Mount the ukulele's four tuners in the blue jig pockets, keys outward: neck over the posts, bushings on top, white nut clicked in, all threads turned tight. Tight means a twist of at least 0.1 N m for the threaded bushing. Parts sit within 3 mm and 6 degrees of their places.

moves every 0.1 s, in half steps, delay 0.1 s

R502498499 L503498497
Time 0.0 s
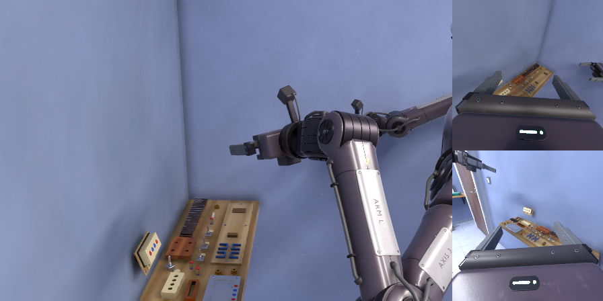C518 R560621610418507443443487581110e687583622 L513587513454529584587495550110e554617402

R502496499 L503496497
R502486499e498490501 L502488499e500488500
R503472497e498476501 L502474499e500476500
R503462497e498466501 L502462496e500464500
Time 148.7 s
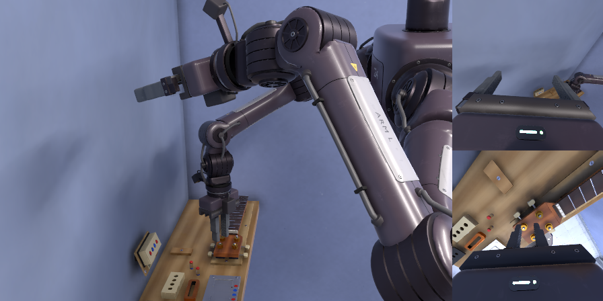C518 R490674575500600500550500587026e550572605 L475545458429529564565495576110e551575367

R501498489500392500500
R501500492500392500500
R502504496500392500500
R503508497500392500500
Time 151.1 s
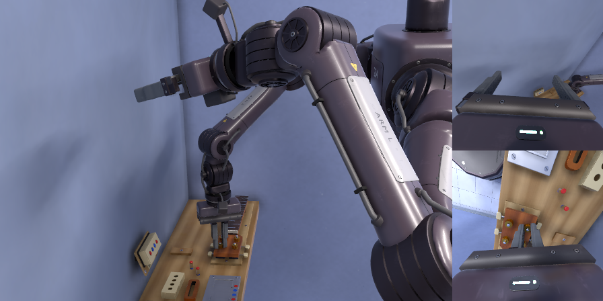C518 R489679573500600500403500476013e541563601 L475545458429529564565495576110e551575367

R502498499500590500500
R502498499498610501500
R502498499498612501500
R502498499500612500500
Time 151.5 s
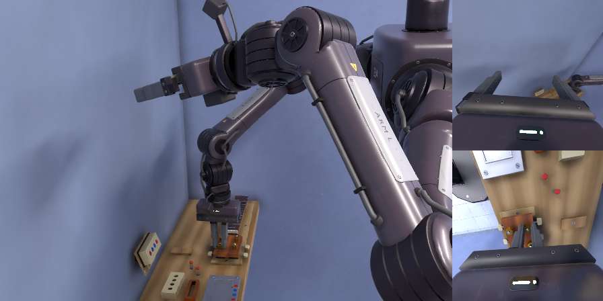C518 R489679574500600500409500542013e544568602 L475545458429529564565495576110e551575367

R502498499500614500500
R502498499498614501500e508518501
R502498499498614501500
R502498499500614500500
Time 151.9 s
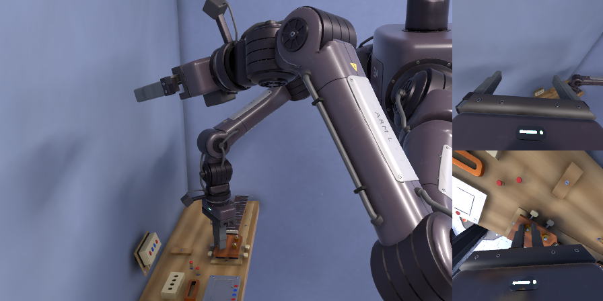C518 R489679574500600500472500596013e547572602 L475545458429529564565495576110e551575367

R502498499500612500500
R502498499501612502500
R502498499500614500500
R503498497500614500500
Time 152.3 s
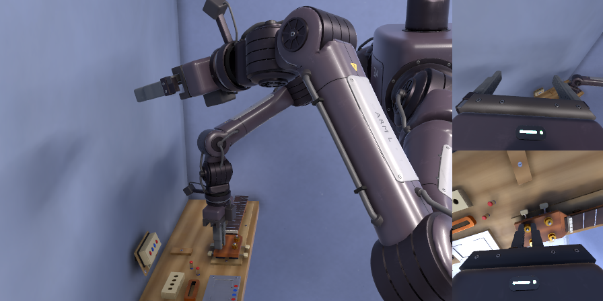C518 R489680574500600500554500584013e549577602 L475545458429529564565495576110e551575367

R503498497500614500500e505514496
R503498497498614501500
R502498499498614501500
R502498499500614500500
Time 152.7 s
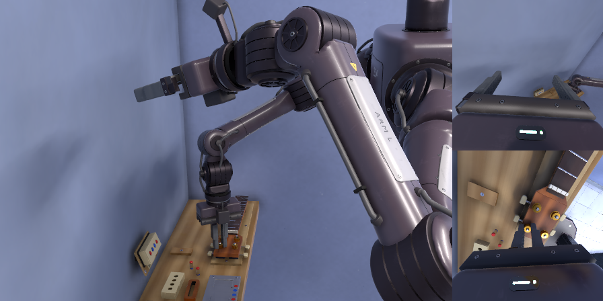C518 R489680574500600500599500514013e551581602 L475545458429529564565495576110e551575367

R502498499500612500500
R502498499500612500500
R502498499500614500500
R502498499498614501500
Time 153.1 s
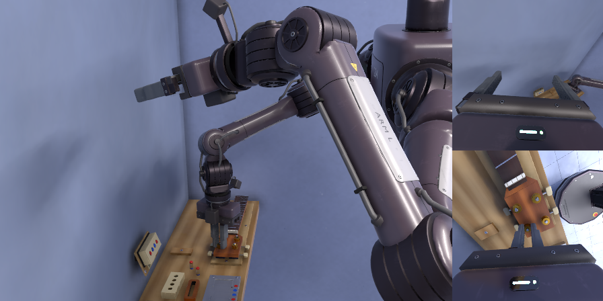C518 R489680574500600501575500434013e553585601 L475545458429529564565495576110e551575367

R504498499498612501500e503512495
R504498499498614501500
R502498499500614500500
R502498499500614500500
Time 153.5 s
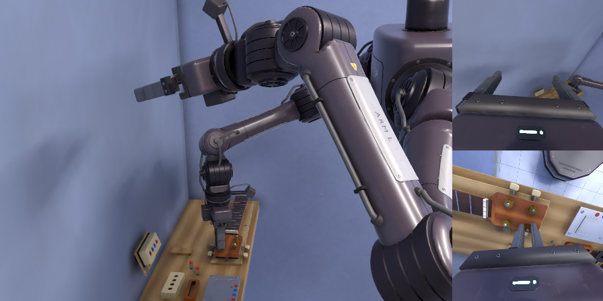C518 R489680574500600500499500400013e555588600 L475545458429529564565495576110e551575367

R502498499500606500512
R502498499498568501500
R502498499498526501500
R503498497500506500500
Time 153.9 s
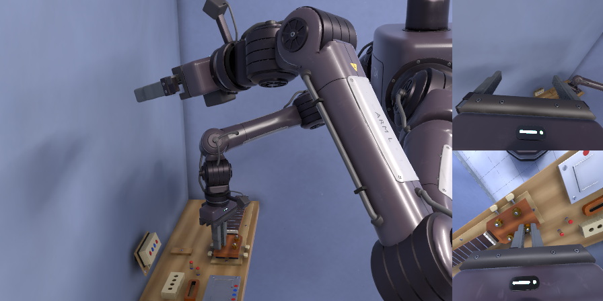C518 R489680574500600500441500419014e556591599 L475545458429529564565495576110e551575367

hold
hold
R503498503
hold
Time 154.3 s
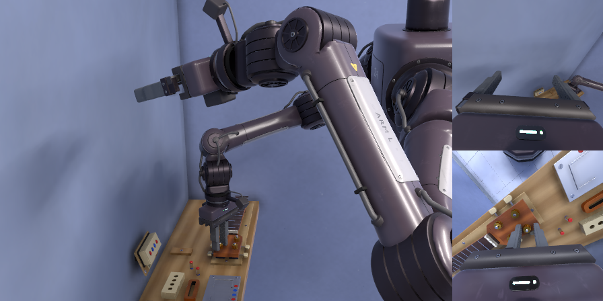C518 R489680573500600500440501420025e556591599 L475545458429529564565495576110e551575367

hold
hold
hold
R502500499500450500500
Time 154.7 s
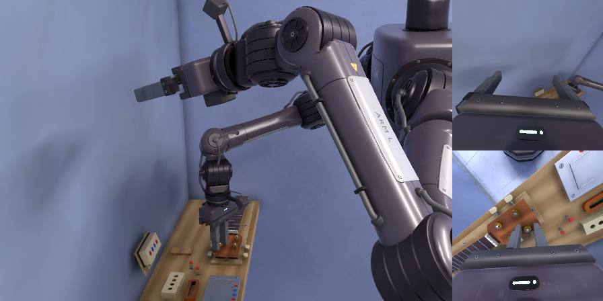C518 R489680573500600500440500420025e556591599 L475545458429529564565495576110e551575367

R502500499500400500500
R503498500500382500500
R503498500500382500500e485476507
R503498500500382500500
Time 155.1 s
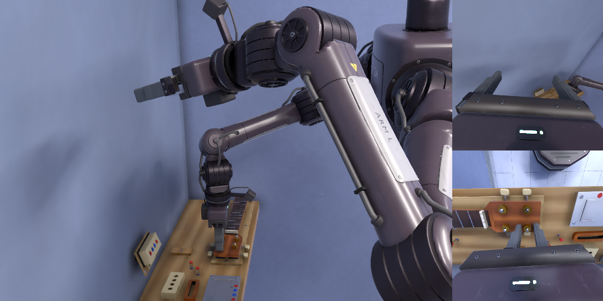C518 R489680573500600500517500401025e554587600 L475545458429529564565495576110e551575367

R501498502500382500500
R503500500500382500500
R503498500500382500500
R503498500500380500500
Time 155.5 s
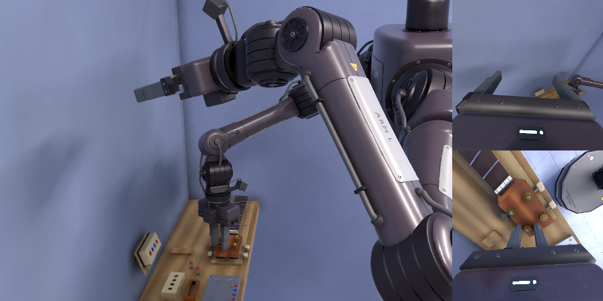C518 R489680573500600500587500451025e552583602 L475545458429529564565495576110e551575367

R503498500500380500500
R502498499500382500500
R502498499500382500500e483478498
R503500500500382500500
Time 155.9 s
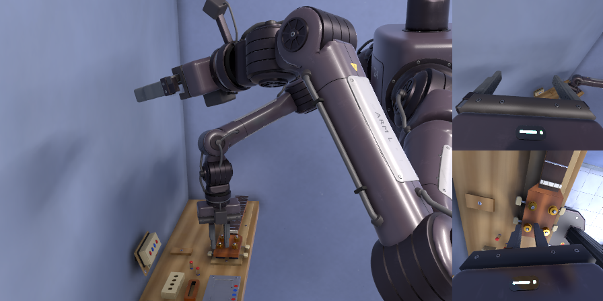C518 R489680573500600500592500538025e550579602 L475545458429529564565495576110e551575367

R501498502500382500500
R503498500500382500500
R502498499500382500500
R503500500500382500500
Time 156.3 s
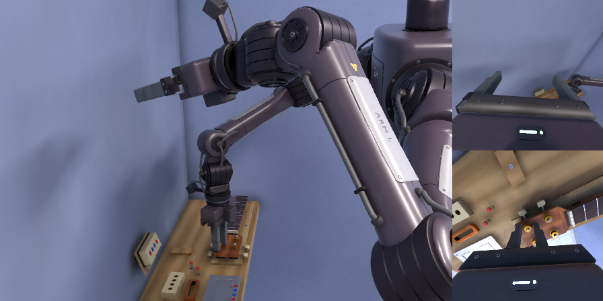C518 R489680573500600500528500596025e548575602 L475545458429529564565495576110e551575367

R503498500500380500500
R503498500500380500500e485474497
R502498499498382501500
R503498500500382500500
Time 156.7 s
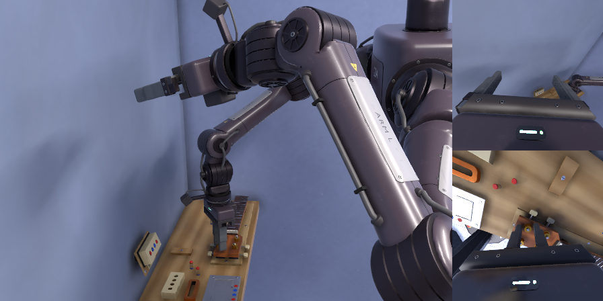C518 R489680573500600500442500582025e545570602 L475545458429529564565495576110e551575367

R503498500500390500482
R500498500500432500500
R503498500500476500500
hold
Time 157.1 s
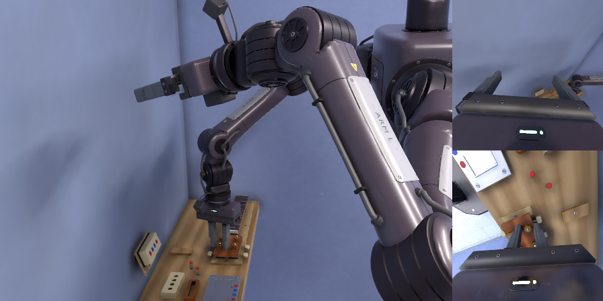C518 R489680573500600500409500541019e544567602 L475545458429529564565495576110e551575367

hold
hold
R503500500500508500500
R503500500500550500500
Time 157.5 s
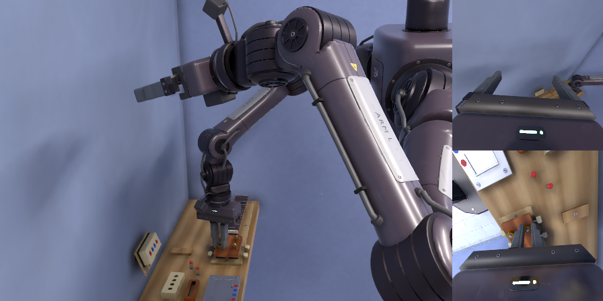C518 R489680573500600500410500543014e544567602 L475545458429529564565495576110e551575367

R503500500500594500500
R503500500500614500500
R503500500500618500500
R503500500500618500500e506518498
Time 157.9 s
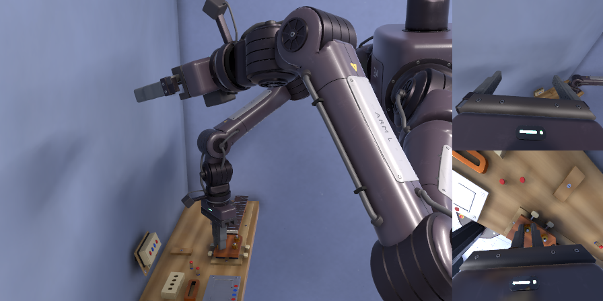C518 R489680573500600500467500594014e546572602 L475545458429529564565495576110e551575367

R503500500500618500500
R503500500500618500500
R503500500500618500500
R504500499500618500500
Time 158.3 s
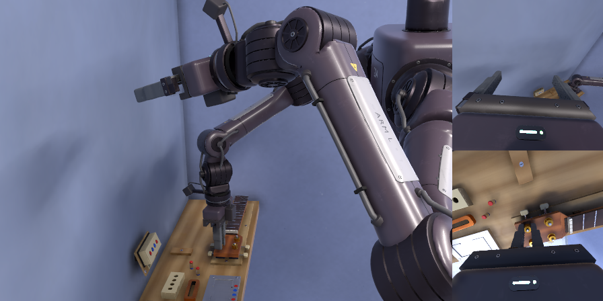C518 R489680574500600500553500585014e549576602 L475545458429529564565495576110e551575367

R503500497500618500500
R502500499500618500500
R502500499500618500500
R502500499500618500500e503514495
